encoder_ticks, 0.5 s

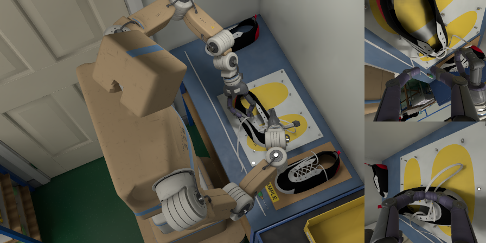R joints 25 -3 -23 68 -44 -45 168, 466 20 81, 34 58 -74, -3 -78 -62, 0, tips 0 -7 130, 0 6 131. L joints 71 33 -103 99 -37 -5 -67, 360 77 114, 4 -56 -83, 82 -45 35, 21, tips 0 19 146, 0 -18 146. Torso joints 620. Base. Camera 51 -580 1660, 5 43 -90, 92 -37 -12
2336,2015,1784,2822,1548,1540,3959,0,0,-7,130,0,6,131,2858,2424,878,3174,1623,1996,1290,21,0,19,146,0,-18,146,620,0,0,2048

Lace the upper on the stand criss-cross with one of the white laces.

2329,1999,1741,2818,1612,1496,3912,0,0,-1,127,0,-3,126,2858,2424,878,3173,1623,1996,1290,21,0,20,146,0,-19,147,620,0,0,2048
